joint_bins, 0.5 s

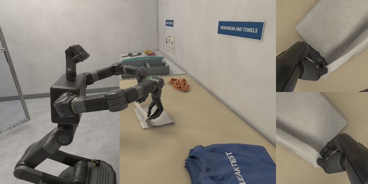R joints 116 29 -103 75 106 -91 33, 539 -165 881, -63 -11 -76, 75 14 -64, 0, tips 16 42 123, 16 60 126, 4 55 126, -13 50 122, -27 52 110. L joints 108 27 -90 87 97 -94 64, 497 87 871, -62 -3 -79, -79 -5 62, 0, tips 15 -39 125, 21 -54 126, 5 -54 126, -12 -47 121, -28 -49 109. Torso joints 163. Base. Camera 389 -1172 1458, 8 92 -37, 99 -11 -6

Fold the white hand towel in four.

123 129 127 130 125 132 129 0 128 128 128 128 128 128 128 128 128 128 128 128 128 128 128 123 129 126 130 124 132 129 0 128 128 128 128 128 128 128 128 128 128 128 128 128 128 128 128 128 128 128
